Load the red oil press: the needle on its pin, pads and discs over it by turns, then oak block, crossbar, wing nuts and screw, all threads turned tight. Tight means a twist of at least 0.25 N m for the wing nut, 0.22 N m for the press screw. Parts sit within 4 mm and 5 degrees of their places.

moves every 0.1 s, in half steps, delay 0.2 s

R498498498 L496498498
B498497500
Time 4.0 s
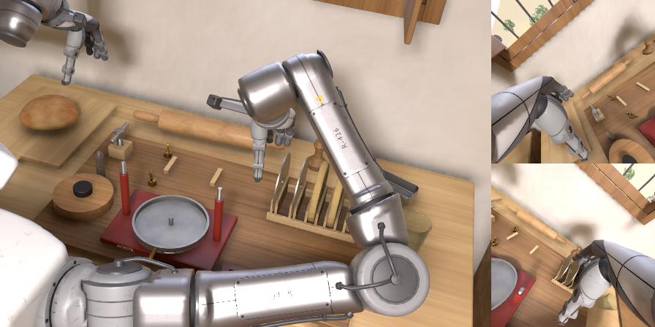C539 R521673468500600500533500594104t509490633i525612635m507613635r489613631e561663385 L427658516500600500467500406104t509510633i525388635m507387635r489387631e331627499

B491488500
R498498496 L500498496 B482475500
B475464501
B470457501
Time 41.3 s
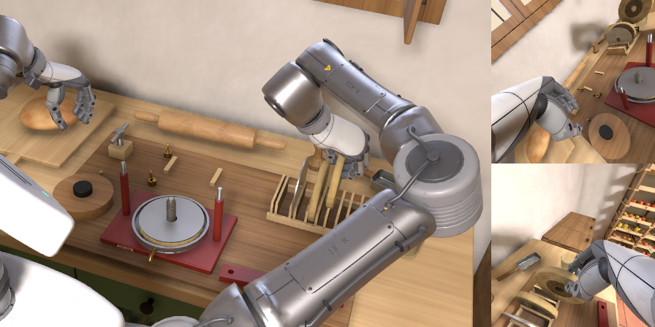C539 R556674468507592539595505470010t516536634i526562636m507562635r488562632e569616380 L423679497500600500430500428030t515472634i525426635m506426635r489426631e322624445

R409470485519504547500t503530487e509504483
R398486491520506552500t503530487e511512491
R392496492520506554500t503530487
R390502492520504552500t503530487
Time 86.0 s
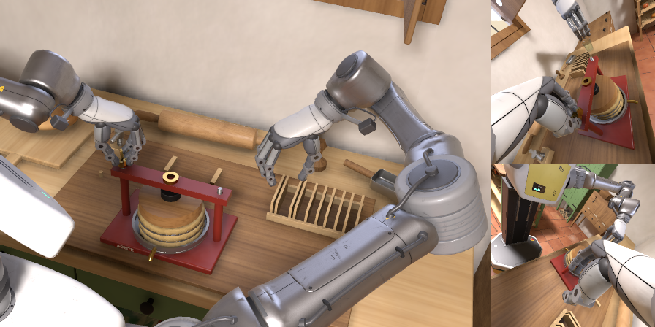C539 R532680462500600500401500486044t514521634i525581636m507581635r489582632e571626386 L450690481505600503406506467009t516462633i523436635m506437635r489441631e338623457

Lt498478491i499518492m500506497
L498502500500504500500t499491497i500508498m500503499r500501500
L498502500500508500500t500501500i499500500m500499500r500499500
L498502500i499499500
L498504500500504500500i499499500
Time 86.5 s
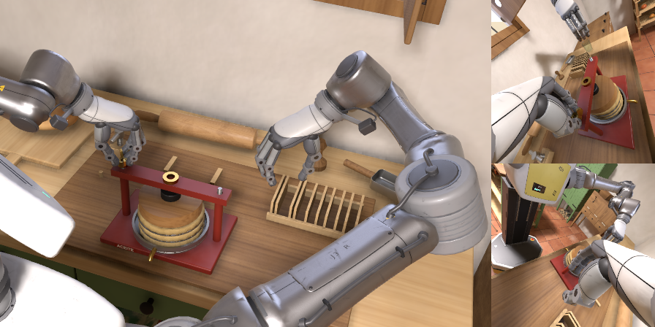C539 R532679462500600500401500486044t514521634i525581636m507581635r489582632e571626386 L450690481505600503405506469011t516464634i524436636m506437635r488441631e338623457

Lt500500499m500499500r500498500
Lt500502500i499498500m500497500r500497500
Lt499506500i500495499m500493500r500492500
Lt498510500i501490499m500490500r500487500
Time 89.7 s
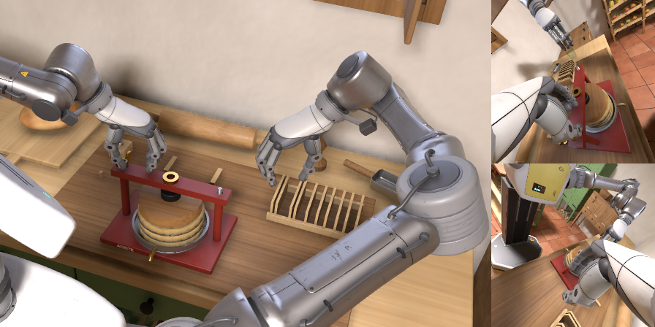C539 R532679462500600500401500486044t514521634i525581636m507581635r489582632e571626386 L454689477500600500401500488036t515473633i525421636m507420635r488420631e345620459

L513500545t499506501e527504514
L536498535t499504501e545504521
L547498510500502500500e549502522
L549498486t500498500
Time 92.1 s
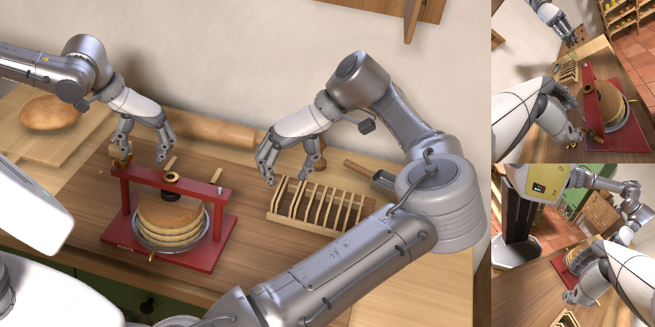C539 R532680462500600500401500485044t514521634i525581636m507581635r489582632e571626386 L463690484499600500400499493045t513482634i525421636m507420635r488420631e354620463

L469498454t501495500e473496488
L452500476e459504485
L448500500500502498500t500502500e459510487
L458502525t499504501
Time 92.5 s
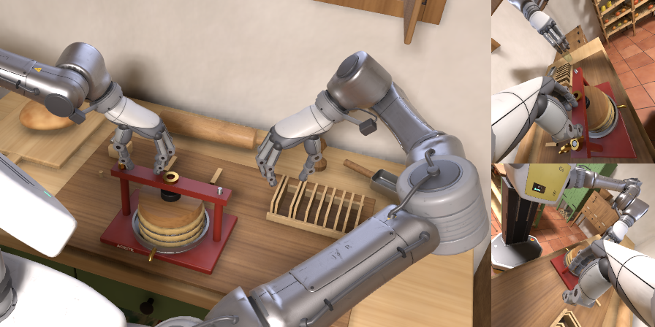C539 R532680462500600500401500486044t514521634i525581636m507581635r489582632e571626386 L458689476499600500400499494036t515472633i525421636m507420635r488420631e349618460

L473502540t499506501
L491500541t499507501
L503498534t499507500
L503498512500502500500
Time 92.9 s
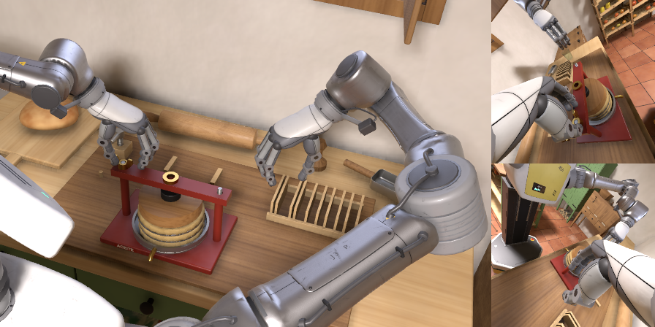C539 R532680462500600500401500486044t514521634i525581636m507581635r489582632e571626386 L452690482500600500400500495040t514477634i525421636m507420635r488420631e345621459

L496498494t500499500i500503500m500501501r500501500
L493498487t500499500i500506500m500504501r500505500
L491498491i500506500m500508500r500508500
L492498493i500506500m500506500r500504500
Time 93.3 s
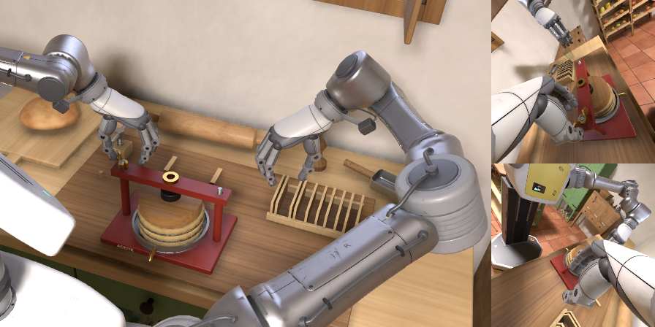C539 R532680462500600500401500485044t514521634i525581636m507581635r489582632e571626386 L452690483500600500400500496041t514480634i525424636m507421636r488422631e344621459

L492500493i500504500m500506500r500505500
L492500493t500494499i499503499m500501499
L494500494t501484497i499508497m500503498
L496498496t500497500i500501500m500501500
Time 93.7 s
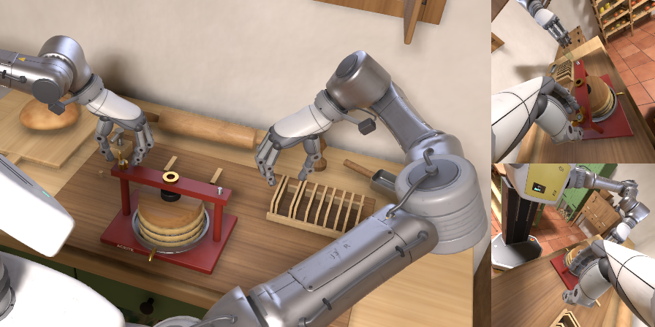C539 R532680462500600500401500486044t514521634i525581636m507581635r489582632e571626386 L451690483500600500400500496033t514479634i525430636m507429635r488429631e343621459

Lt500499501i500498501
Lt500500502
hold
L498500498500502500500t500495499i500502499m500502499
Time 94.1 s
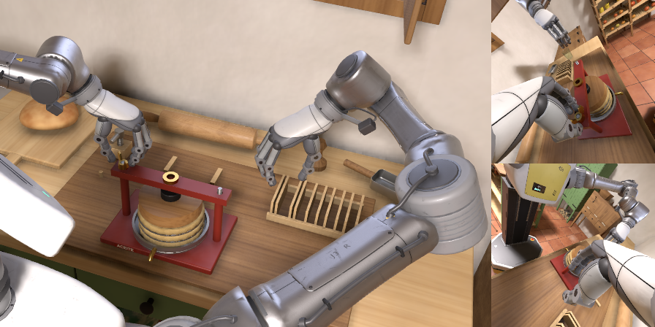C539 R532680462500600500401500486044t514521634i525581636m507581635r489582632e571626386 L451690482500600500400500496026t515472634i524431635m507430635r488430631e343621459

L500498498500516500500t500498500i501500500m500501500
L500498496500530500500t500499500
L500500496500536500500e519520517
L500500498500536500500i500499500m500499500
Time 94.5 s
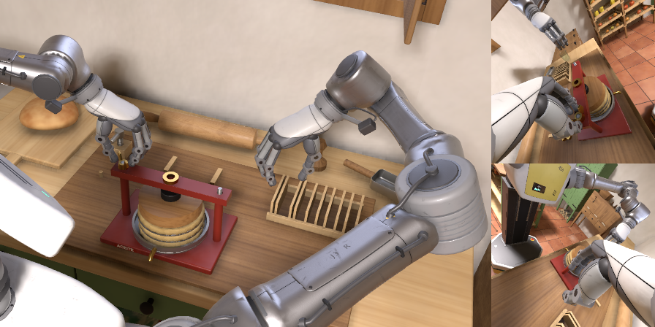C539 R532680462500600500401500486044t514521634i525581636m507581635r489582632e571626386 L451690482500600500400500507021t515469634i525431635m507431635r488430631e343623460

L500496498500538500500
L500498496500538500500
L500498498500536500500t500499500
L500498498500536502500
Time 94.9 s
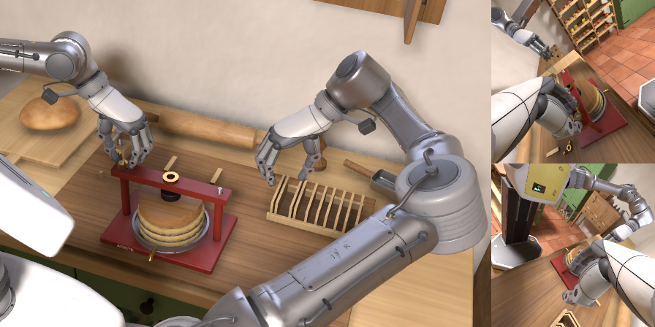C539 R532680462500600500401500486044t514521634i525581636m507581635r489582632e571626386 L451690482500600500406500535023t515469634i525430635m507430635r488430631e347628463

L500498498500538502500i500501500e535516519
L500498496500538500500
L500498496500538500500
L500500498500538500500t500498499i499502500
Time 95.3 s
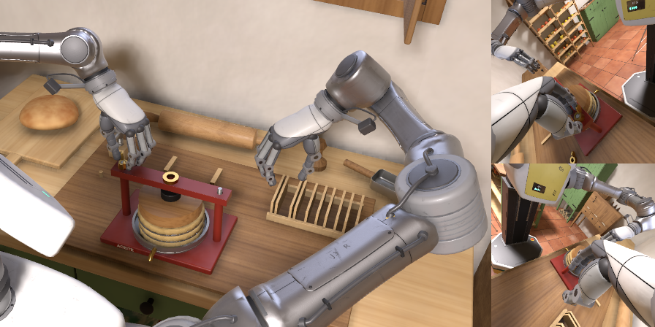C539 R532680462500600500401500486044t514521634i525581636m507581635r489582632e571626386 L451690482500600500420500560023t515469635i525429636m507430635r488430631e352632467

L500498498500536500500
L500498498500536502500e539510513
L500500496502538502500
L500498496502538500500t501497500
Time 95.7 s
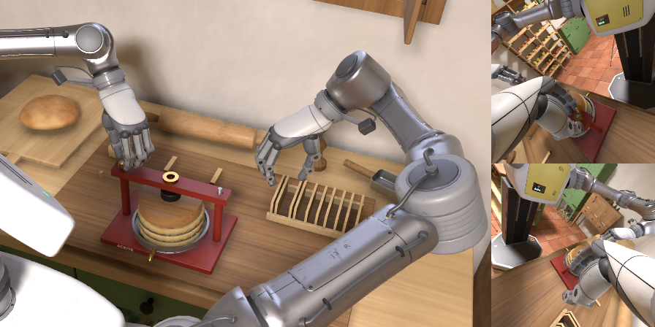C539 R532680462500600500401500486044t514521634i525581636m507581635r489582632e571626386 L451690482500600500439500579024t515470634i524429636m507430635r488430631e359635470

L500498498500536500500i501503499
L500500498500538502500t501496500
L500500496502538502500e543506509
L500498496502536500500t501496499
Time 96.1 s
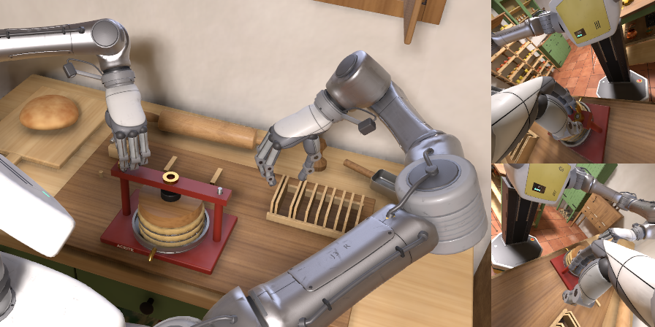C539 R532680462500600500401500486044t514521634i525581636m507581635r489582632e571626386 L451690481500600500464500593024t515470635i524429636m507430635r488430631e366638472

L498498496500532500500i501504499
L498498496500526502500t501495499
L500498496502518502500i501505499
L500498496502512500500t501494499
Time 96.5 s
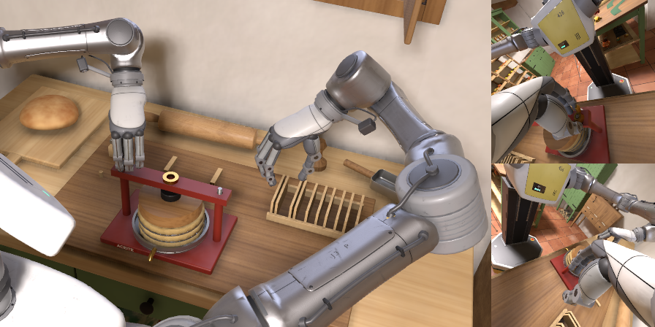C539 R532680462500600500401500486044t514521634i525581636m507581635r489582632e571625386 L451690481500600500486500599024t515470635i524429636m507430635r488430631e372639473

L498498496500510500500
L498498498500510500500i501506498
L500500498500510500500
L498498496502510500500t501493498
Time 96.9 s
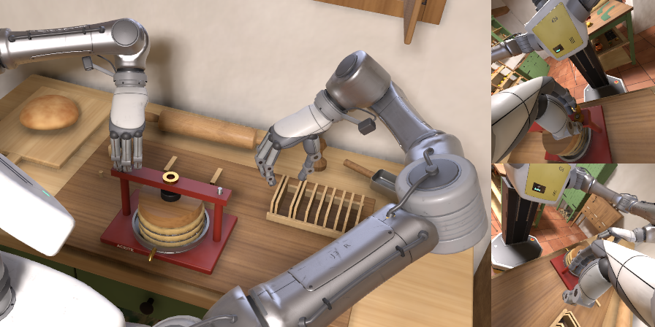C539 R532680462500600500401500486044t514521634i525581636m507581635r489582632e571625386 L451690481500600500492500600024t515470635i524429636m507430635r488430631e374639473

L498498496502510500500i501507498
L500498498500510502500
L498498498500510502500t501494499i501504499r500501500
L498498496500512500500t501493498i500504499m500501499r500504500
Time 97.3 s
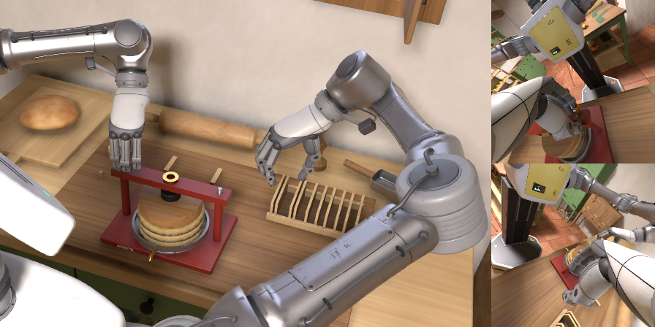C539 R532680462500600500401500486044t514521634i525581636m507581635r489582632e571625386 L451690481500600500497500600024t515470634i524429635m507430635r488430631e375639473

L498498496500512500500t501489498i500506499m500502500r500505500
L500498496500510500500t501487497i500507498m500503499e518500501
L500498496502508500500t501486496i501508498e512496499
Lt501488497i501508498
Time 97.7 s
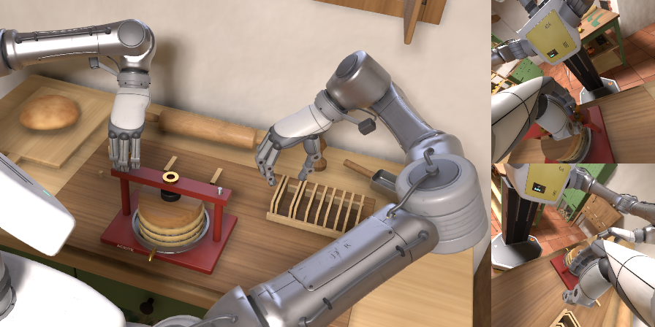C539 R532680462500600500401500486044t514521634i525581636m507581635r489582632e571625386 L451690481500600500502500600023t515469634i523428636m507432635r488434631e376639474

Lt500490497i501507498
Lt500491498
L498498498500500500500t500491498m500499501
Lt500491498
Lt500491498i502507499
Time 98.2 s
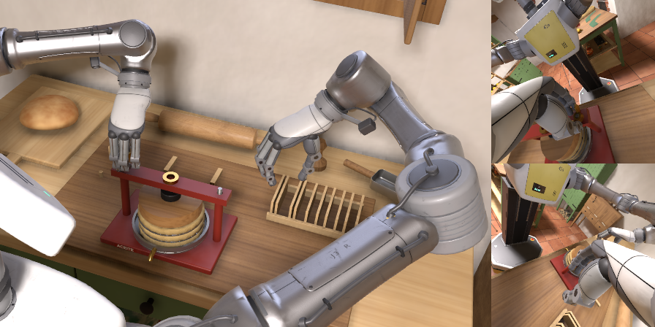C539 R532680462500600500401500486044t514521634i525581636m507581635r489582632e571626386 L451690481500600501502499600022t515469634i523427635m507433634r488435631e376639473

Lt499492498
L498498498500500500500t499492498
Lt499492498
Lt499492498
Lt499492498
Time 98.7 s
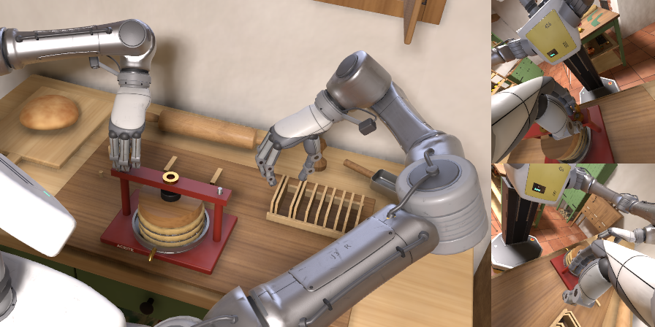C539 R532680462500600500401500486044t514521634i525581636m507581635r489582632e571626386 L451690482500600500499500600023t515468634i524427636m507432635r488435631e376639473

Lt499492498i501506498
L498498496500500500500t499496499i500503499
Ri500498500r499499500 L498498494500486498500t500501500i500500501
R492496501t501504500i500495500m500496500r499495500 L498498494500482498500i500499500m500499500r500499500
R481494509t501505500i500494500m500495500r500494499 L498498496500490500500i500498500
R464492521500502500500t501505500m500495500r500495499 L500492498t500501500i500498500m500498500r500498500
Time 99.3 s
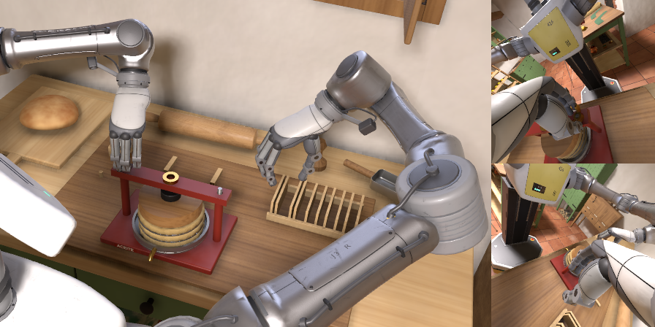C539 R532680462500600500401500486043t514521634i525580636m507581635r489581632e571626386 L451690481500600500492500600024t515470634i524427636m507432635r488435631e373639473

R445492536500504500500i500496499m500499500 L500484498i500498500m500498500r500498500
R426494547500504500500t501511498i500493498m500497499r500499500 L498470502500498500500t499505500i500495500m500494500r500494500
R416500554500506500500t500500499i500500499m499500500 L493456510500494498500t499508499i501492499m500490500r500489500
R412516556502506500500t500499500i500503500m500499500 L490456529502484500500t499508500i501494500r500489500e502478494
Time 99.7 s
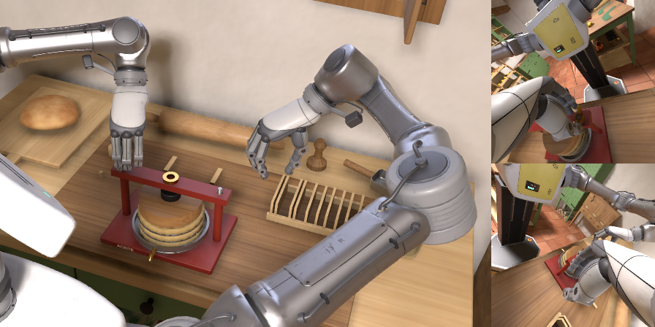C539 R523678469500600500401500487031t515527634i525573635m507576635r488575631e565625394 L451688481500600500490500599029t515472634i524425636m507430635r488432631e374637473

R414532554502506500500t499496501i500504501 L486464549502474500500t500500499i501502500m500498500r500495500e500484496
R418546554502506500500 L481484569500464500500t501497500m500502500e498498500
R418554554502506500500 L478508583500454500500i500504500r500501500e492512501
R418558552502506500500 L477528589500450500500e494522504
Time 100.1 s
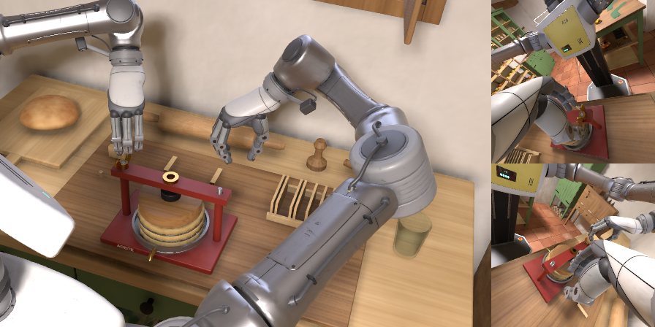C539 R505683481500600499400500492031t515527634i525574635m507574635r489575631e555629408 L449680489500600501475499597040t514478634i525421635m507422635r488422631e372634472

R418558552502506500500 L477540589502448498500e495526508
R420556552502506500500 L478546585502448500500e498528506
R420556550502506500500 L478548585502448500500e502532506
R422558550502506500500 L478550585502448498500e505532508
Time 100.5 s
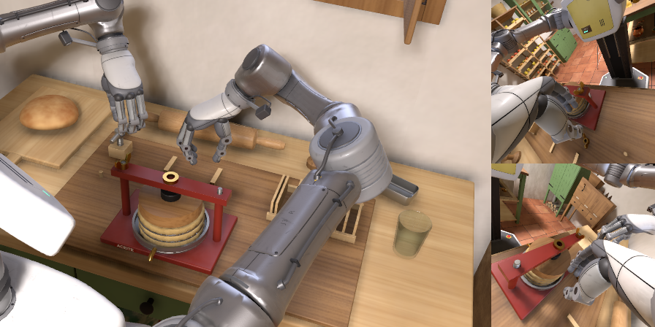C539 R487696493500600499400500496031t515527634i525575635m507574635r489575631e542637421 L445686509500600500441500581036t514476634i525423635m507423635r488422631e370638473

R422558552502506500500 L478550585502448500500e514528507
R426554549 L480546579502452500500
R435546541502504500500 L485540569504458500500
R450534530502504500500 L488530551504466500500
